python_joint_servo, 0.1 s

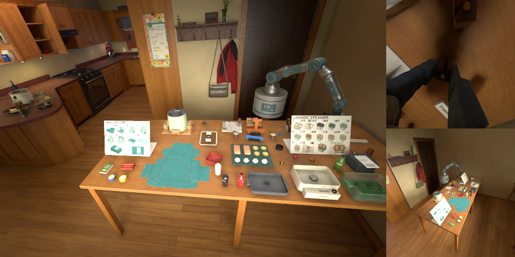R joints -55 59 83 0 38 1, 396 520 829, 0 0 -100, -81 58 0, 27. Torso joints 244. Base. Camera 1998 -73 1730, -76 -36 -55, -38 92 -7
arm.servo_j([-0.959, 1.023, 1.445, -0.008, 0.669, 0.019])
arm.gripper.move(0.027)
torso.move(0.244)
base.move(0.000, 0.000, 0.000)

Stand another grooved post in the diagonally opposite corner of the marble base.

arm.servo_j([-0.958, 0.989, 1.461, -0.008, 0.685, 0.019])
arm.gripper.move(0.000)
